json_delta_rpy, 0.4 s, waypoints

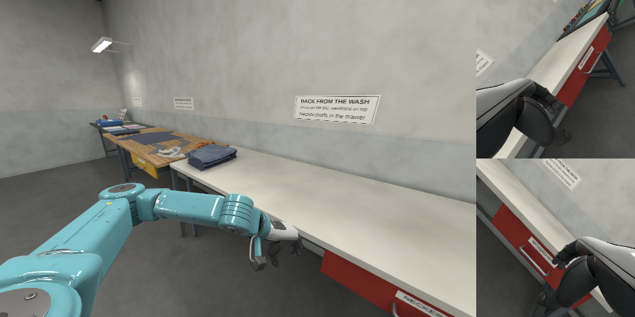R 525 -204 853, 33 6 -94, 93 16 33, 59, tips 14 10 124, 21 84 125, 4 84 125. L 512 188 896, 16 -8 -98, -89 42 -17, 43, tips 15 -18 125, 21 -75 126, 4 -75 126. Base. Head 42 20. Camera 181 62 1301, 70 63 -34, 67 -74 0

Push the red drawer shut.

{"done": true}
